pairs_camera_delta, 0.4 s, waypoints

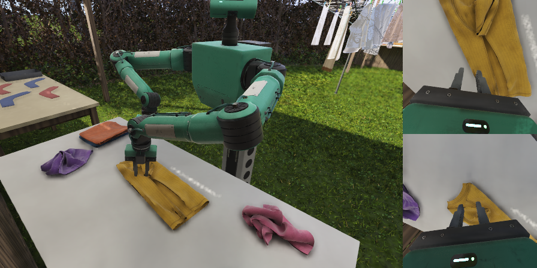R -285 29 1057, -22 92 33, 97 16 18, 30. L -237 153 825, -14 86 49, 98 5 20, 30. Base. Camera 1461, 3 -87 -49

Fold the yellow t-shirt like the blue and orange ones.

R: position x=-2 y=+12 z=+11 rotation rx=-6.4 ry=+23.3 rz=+5.7 | L: position x=-63 y=-31 z=+58 rotation rx=+6.3 ry=+27.3 rz=-1.4 | base forward=+0 left=+0 turn_left=+0.0
